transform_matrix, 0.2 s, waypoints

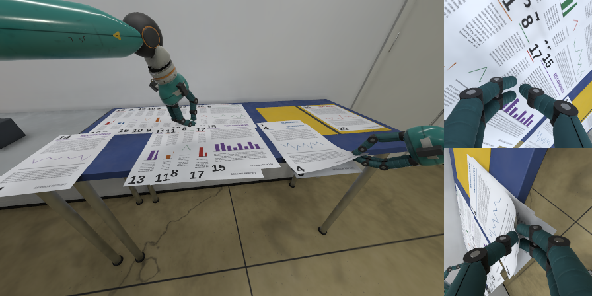R 528 -393 788, 58 47 -66, -51 -42 -75, 0, tips 0 -7 147, 12 6 148, -12 6 148. L 646 101 844, 35 -24 -90, 77 -48 43, 3, tips 0 10 145, 12 -10 146, -12 -10 146. Base. Head 0 35. Camera 196 0 1043, 82 0 -57, 0 -100 0
right matrix: 0.632 -0.512 0.582 0.528 -0.775 -0.424 0.468 -0.393 0.007 -0.747 -0.665 0.788; gripper: 0.000; thumb: 0.000 -0.007 0.147; index: 0.012 0.006 0.148; middle: -0.012 0.006 0.148
left matrix: 0.533 0.768 0.355 0.646 0.846 -0.477 -0.238 0.101 -0.013 0.427 -0.904 0.844; gripper: 0.003; thumb: 0.000 0.010 0.145; index: 0.012 -0.010 0.146; middle: -0.012 -0.010 0.146
base: 0.000 0.000 0.000
head: 0.000 0.611

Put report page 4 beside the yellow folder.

right matrix: 0.631 -0.512 0.582 0.526 -0.775 -0.424 0.468 -0.395 0.007 -0.747 -0.665 0.786; thumb: 0.000 -0.001 0.144; index: 0.012 0.002 0.146; middle: -0.012 0.002 0.146
left middle: -0.012 -0.010 0.147
